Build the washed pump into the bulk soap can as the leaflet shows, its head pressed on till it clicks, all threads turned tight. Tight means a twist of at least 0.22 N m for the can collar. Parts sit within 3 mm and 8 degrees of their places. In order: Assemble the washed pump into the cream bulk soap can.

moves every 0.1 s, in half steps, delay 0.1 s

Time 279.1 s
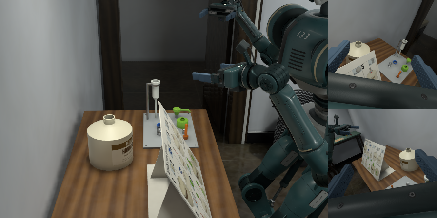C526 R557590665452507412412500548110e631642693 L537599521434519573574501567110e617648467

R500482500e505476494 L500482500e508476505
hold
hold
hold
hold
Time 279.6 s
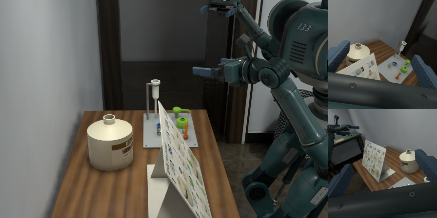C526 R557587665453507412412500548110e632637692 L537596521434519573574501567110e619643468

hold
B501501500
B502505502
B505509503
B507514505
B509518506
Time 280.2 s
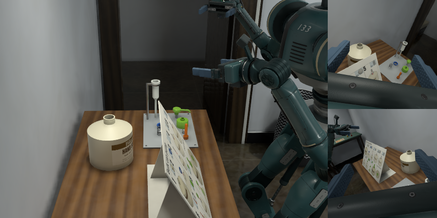C526 R555587662453507412412500547110e630637690 L537595518434519572574501567110e618643466

B511523507
B513526508
B515529510
B516532511
B518534511
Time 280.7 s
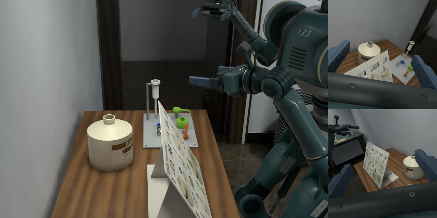C526 R547587645456507411410500544110e622637677 L533595500431519570572501570110e616643452

B518536512
B519538513
B519539513
B520539513
B520539513
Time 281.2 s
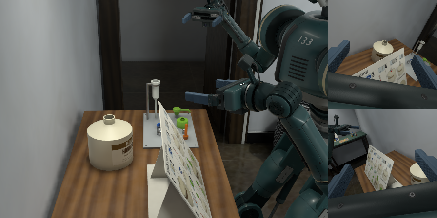C526 R537587620460507409408500540110e610637656 L529595475428519567568501573110e614643431

B519538513
B518537512
B518535511
B517533511
B516530510
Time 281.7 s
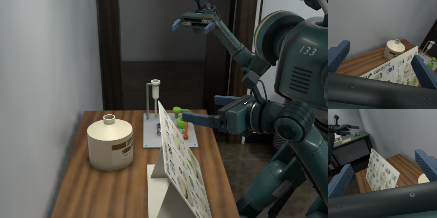C526 R526587592464507407407500536110e596637629 L525595447425519563565501576110e613643405

B514527509
B512524508
B510520507
B508516505
B506511504
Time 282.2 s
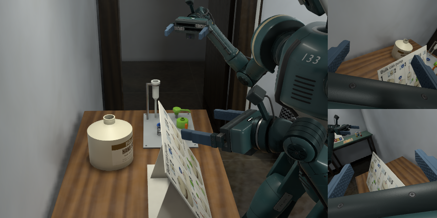C526 R521587577467507406406500533110e591637617 L524595432424519562563501578110e613643393

B503507502
hold
hold
hold
R500500500
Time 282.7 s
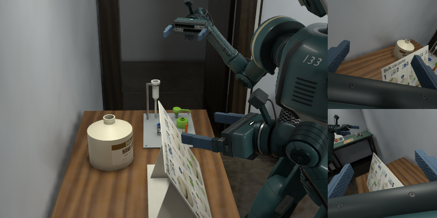C526 R520587574467507406406500533110e589637613 L524595429423519561562501578110e613643389

hold
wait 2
E497500
E480502
E450505
E416509
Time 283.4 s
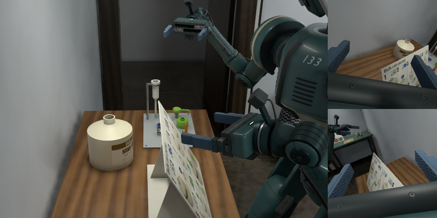C526 R520587574467507406406500533110e589637613 L524595429423519561562501578110e613643389

E388512
E375513
E379512
E400510
E434507
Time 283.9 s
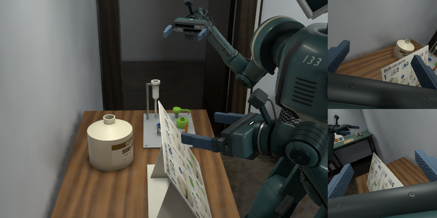C526 R520587574467507406406500533110e589637613 L524595429423519561562501578110e613643389

hold
hold
hold
hold
hold
hold
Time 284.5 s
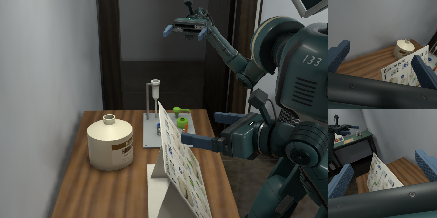C526 R520587574467507406406500533110e589637613 L524595429423519561562501578110e613643389

R498510504500506497460
R495520510502512493460
R493534516501520489460
R490546522501528486461
R488552526503532482500
R487556527503534482500
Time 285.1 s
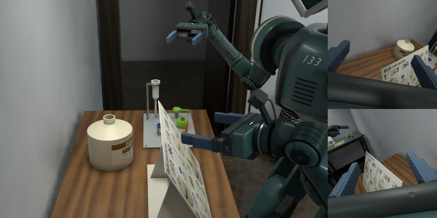C526 R519594577455510411411506546079e595641611 L524595429423519561562501578110e613643389

R487556527503534482500
R488556529503534482500
R489556528503534482500
R489558528502534480500
R489558528502534480500
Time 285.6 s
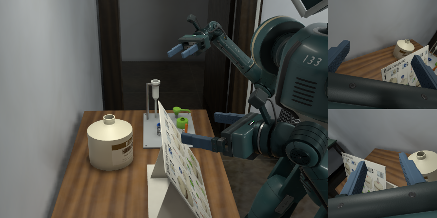C526 R515610585431523432435520573058e610645604 L524595429423519561562501578110e613643389

R489558528503534482500
R489558528504534480500
R491556529504534480500
R491556529503534482500
R492558528503534482500
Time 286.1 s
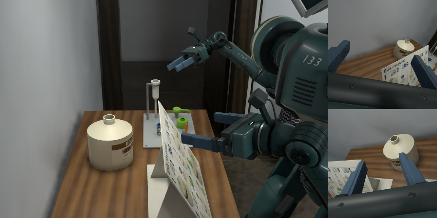C526 R512625593418538456465527590058e619645600 L524595429423519561562501578110e613643389

R492558528503534482500
R492558528502534480500
R492558528502534480500
R492558528503534482500
R494558526503534482500
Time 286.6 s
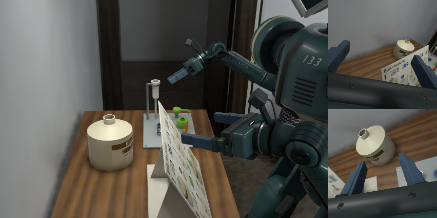C526 R510639600416551480495529596058e622646598 L524595429423519561562501578110e613643389

R494558526503536482500
R495558528504536480500
R497558527504534480500
R495558525502534480500
R495558525502534480500
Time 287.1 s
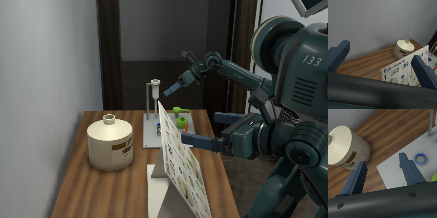C526 R508656608426566510534524591058e617651592 L524595429423519561562501578110e613643389

R495556525504534480500
R497556524504534480500
R497556524503532482500e471498515
R497556521503532482500e482444592
R500556524502534480500e474406633
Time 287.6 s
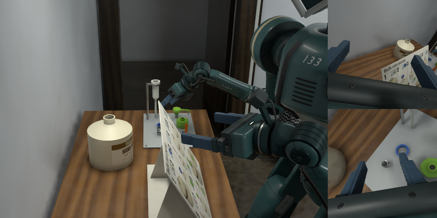C526 R507670613442576530561515578058e610654591 L524595429423519561562501578110e613643389

R501558523502534480500e452414610
R501556520501532483500e443446562
R500550518501530483500e444476527
R497538515501522489500e460492508
R496530511500510494500e476498502
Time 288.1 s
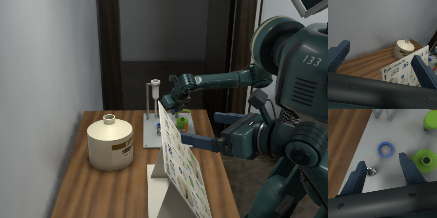C526 R506685620469583546583501555058e596638613 L524595429423519561562501578110e613643390

R500518506e491500502
Re498500501
R500500500
hold
R498502501500502500500
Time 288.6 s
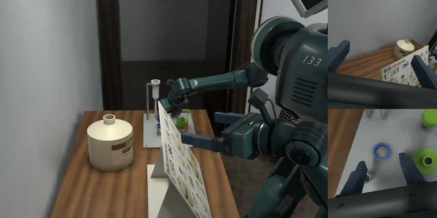C526 R506689621471583547585500553058e595637613 L524595429423519561562501578110e613643389

R494510505e490490506
R489520512e483480514
R486528520e479476518
R483532523e476478515
R486528520e478484511
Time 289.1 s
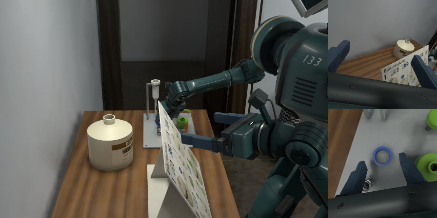C526 R503694624471583547585500552058e591633616 L524595429423519561562501578110e613643390

R489524515e482488507
R492520512e488492505
R493516511e490492503
R497510505e493494504
Re497498503
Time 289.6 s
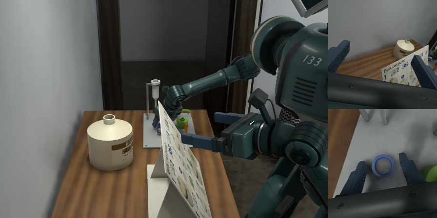C526 R501699628471583547585500552058e588631618 L524595429423519561562501578110e613643389

hold
hold
R500500500500500500475
hold
R500500500
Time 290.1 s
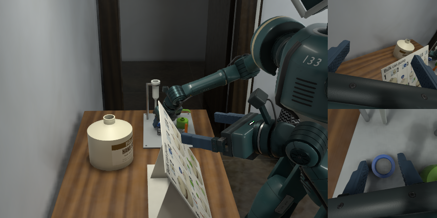C526 R501699628471583547585500552044e587631618 L524595429423519561562501578110e613643389

hold
hold
hold
hold
R500500500500500500504
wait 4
R499482498
R495460494500498500500
R483436477499488498500
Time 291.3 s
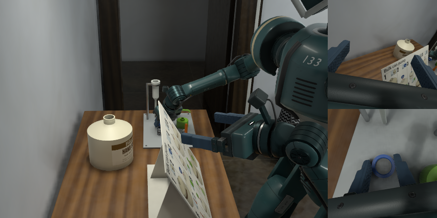C526 R501696627471583547585500553040e587629619 L524595429423519561562501578110e613643389

R472424458499476498500
R462422440499468498500
R456424430500464500500
R452428423500464500500
R450432417500462500500
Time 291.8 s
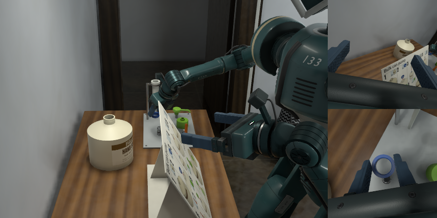C526 R492677613461584538569500572040e581621623 L524595429423519561562501578110e613643389

R448438415499462498500
R447440414497462500500
R446442412498462501500
R446444409498462501500
R445448408500462500500
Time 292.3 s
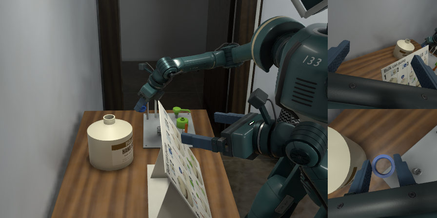C526 R478660591450584523541499591040e567622618 L524595429423519561562501578110e613643389

R445452408500462500500
R447460411500466500500
R454472418498470501500
R468492441498480501500
R481508466498490501500
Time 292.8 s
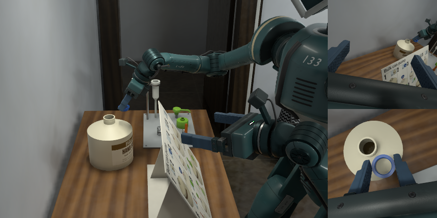C526 R465650568446584507511499599040e552627606 L524595429423519561562501578110e613643389

R492510488
hold
hold
R500500500
R497500500
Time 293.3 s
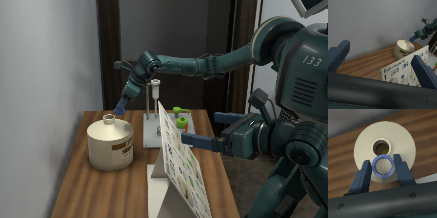C526 R463652566446584505509500600040e552627605 L524595429423519561562501578110e613643389

R486502502
R473506502
R460508503501500502500
R454510502
R467514502
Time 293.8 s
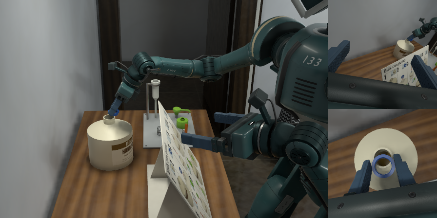C526 R457653566446584506509499600040e549628602 L524595429423519561562501578110e613643389

R486518502
R497518500
R500514500
hold
R500502500
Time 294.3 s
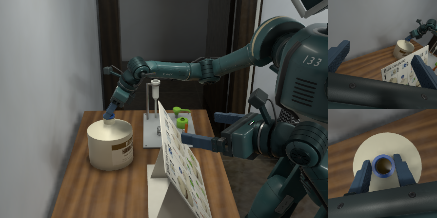C526 R454657566446584506509499600040e547629600 L524595429423519561562501578110e613643389

hold
R500500500
R500500500500500500511
hold
hold
hold
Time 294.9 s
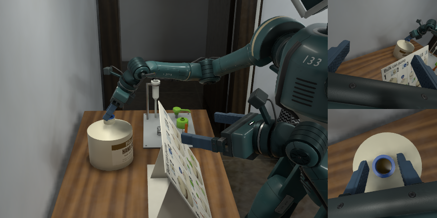C526 R454657566446584506509499600051e547629599 L524595429423519561562501578110e613643389

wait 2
R502484506
R508468512
R520454533500506503500
R534452555500514503500
R546458572500518500500
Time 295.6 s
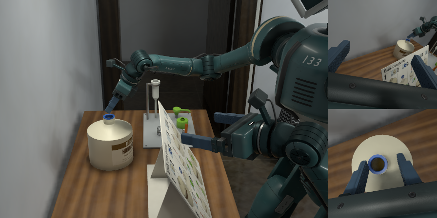C526 R457650571445583507512499599051e548627603 L524595429423519561562501578110e613643389

R552466582499520498505
R557476588500520500500
R558480590500520500500e566452562
R556484587500520500500e568448555
R552488582500518500500e565470539
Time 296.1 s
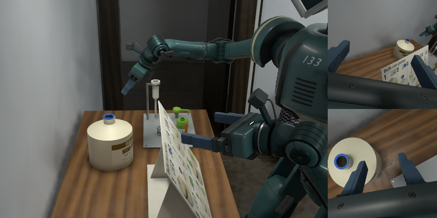C526 R471642593446583517530500595056e563616619 L524595429423519561562501578110e613643389

R552490582500518500500e564502522
R556494587500518500500e566520512
R556494589500520500500e565534502
R558496592503522500500
R558500595503522500500
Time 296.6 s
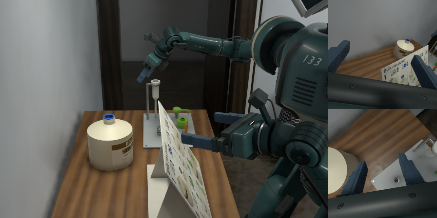C526 R486640615449582525545501589056e580616624 L524595429423519561562501578110e613643390

R558504595502520499500
R553510592502520499500
R545516583501518502500
R532522562500514500500
R517524538
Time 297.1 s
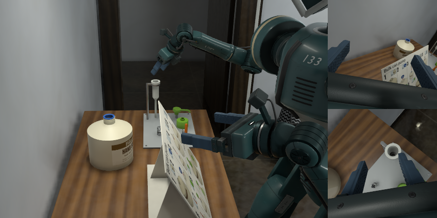C526 R499642638453582534559501581056e594626621 L524595429423519561562501578110e613643390

R504516517
R501508507
hold
hold
R493512504
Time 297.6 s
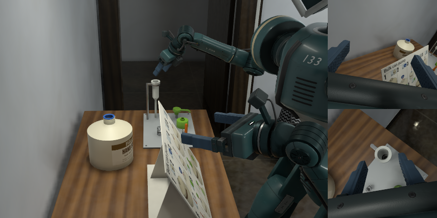C526 R500644641454582534561500580056e596628620 L524595429423519561562501578110e613643390

R487526506
R482534513
R480538514501502502500
R484532512
R488524508
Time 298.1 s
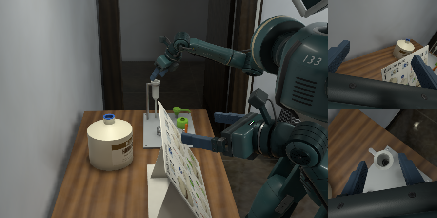C526 R497652644454582535561500579056e594628620 L524595429423519561562501578110e613643390

R491518508
R491516508
R494510505
hold
hold
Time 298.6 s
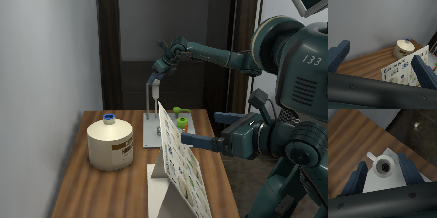C526 R494656645454581535561500579056e593629620 L524595429423519561562501578110e613643390

hold
R500500500500500500472
hold
hold
hold
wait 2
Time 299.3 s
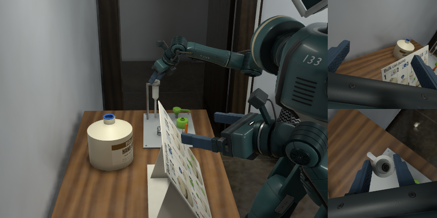C526 R494656645454581535561500579038e593629620 L524595429423519561562501578110e613643390

hold
hold
R500484500
R500466500
R500450500
R500444500
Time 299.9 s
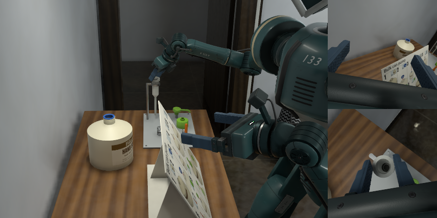C526 R494651645454581535561500579038e592628620 L524595429423519561562501578110e613643390

R500442500
R500442500
R498436501
R498428501
R498414501
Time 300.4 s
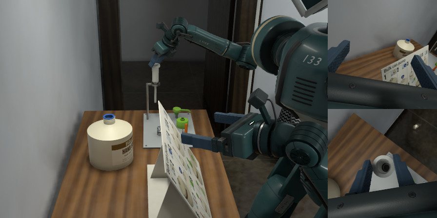C526 R494633645454581535561501579038e588621623 L524595429423519561562501578110e613643390

R498400501
R498396501
R496400495502498499500
R489414478502492499500
R478432456500488500500
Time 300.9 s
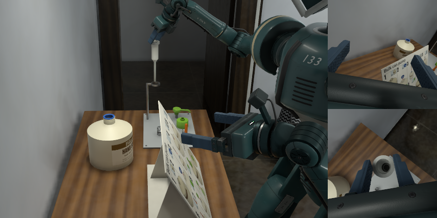C526 R494609645454581535560500580038e581611627 L524595429423519561562501578110e613643390

R463454429500484500500
R453472411500480500500
R448484402498480501500
R449492401497480500500
R451500400497480500500
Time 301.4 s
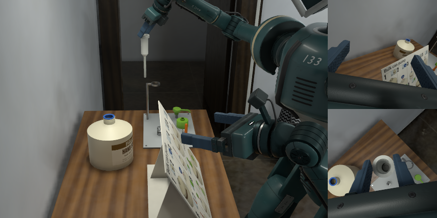C526 R483600624449581527547500588038e574595628 L524595429423519561562501578110e613643390

R450504398498480501500
R448506400498480501500e466426482
R448510400498478501500e458428473
R448514400498478501500e454432465
R449514401498480501500e448436458
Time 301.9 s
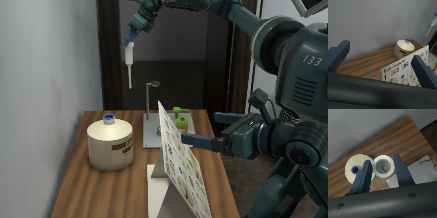C526 R468601595445582517528500596038e563570622 L524595429423519561562501578110e613643389

R451518400500480500500e447446453
R449522401498480501500e444458450
R453526408498480501500
R459530422498482501500
R473532447498488501500
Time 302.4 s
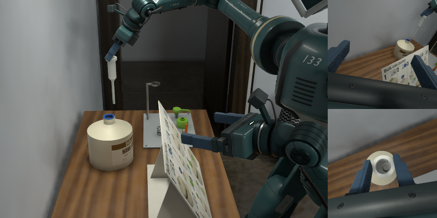C526 R457606572443582508513500599038e551560612 L524595429423519561562501578110e613643389

R485528471
R494518490
hold
hold
hold
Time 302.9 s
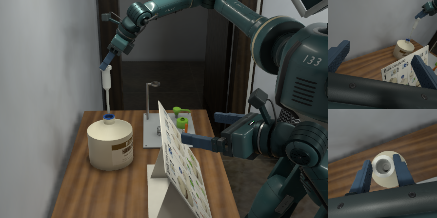C526 R453611566442582505509500600038e546559607 L524595429423519561562501578110e613643389

R502504493
R502512487
R502538490
R502562496
R501584502
R501594502
